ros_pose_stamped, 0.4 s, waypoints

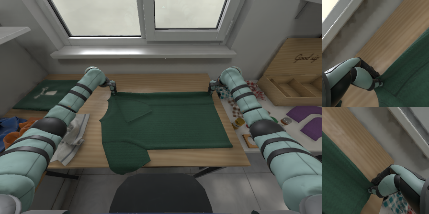R 647 -328 885, -12 1 -99, 99 0 -12, 0, tips 13 30 105, 18 41 105, 3 40 105. L 645 306 885, -12 0 -99, -99 0 12, 0, tips 13 -29 105, 18 -41 105, 4 -42 105. Base. Head 0 46. Camera 127 0 1387, 62 0 -79, 0 -100 0
right_pose: {position: {x: 0.6471, y: -0.3280, z: 0.8849}, orientation: {x: -0.705, y: -0.707, z: 0.038, w: 0.043}}
right_gripper: {position: 0.0000}
right_thumb: {thumb_x: 0.0130, thumb_y: 0.0301, thumb_z: 0.1047}
right_index: {index_x: 0.0181, index_y: 0.0407, index_z: 0.1050}
right_middle: {middle_x: 0.0033, middle_y: 0.0398, middle_z: 0.1048}
left_pose: {position: {x: 0.6447, y: 0.3064, z: 0.8850}, orientation: {x: 0.707, y: -0.704, z: -0.039, w: 0.042}}
left_gripper: {position: 0.0000}
left_thumb: {thumb_x: 0.0129, thumb_y: -0.0291, thumb_z: 0.1051}
left_index: {index_x: 0.0180, index_y: -0.0405, index_z: 0.1050}
left_middle: {middle_x: 0.0037, middle_y: -0.0416, middle_z: 0.1053}
base: {forward: 0.0000, left: 0.0000, turn_left: 0.000}
head: {pan: 0.000, tilt: 0.800}

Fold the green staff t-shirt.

right_pose: {position: {x: 0.6586, y: -0.3282, z: 0.8712}, orientation: {x: -0.704, y: -0.707, z: 0.048, w: 0.049}}
right_thumb: {thumb_x: 0.0187, thumb_y: 0.0692, thumb_z: 0.0810}
right_index: {index_x: 0.0141, index_y: 0.0145, index_z: 0.0882}
right_middle: {middle_x: 0.0047, middle_y: 0.0279, middle_z: 0.0972}
left_pose: {position: {x: 0.6566, y: 0.3064, z: 0.8709}, orientation: {x: 0.707, y: -0.704, z: -0.046, w: 0.049}}
left_thumb: {thumb_x: 0.0190, thumb_y: -0.0700, thumb_z: 0.0803}
left_index: {index_x: 0.0142, index_y: -0.0148, index_z: 0.0885}
left_middle: {middle_x: 0.0045, middle_y: -0.0290, middle_z: 0.0970}
base: {forward: 0.0001, left: 0.0000, turn_left: 0.000}
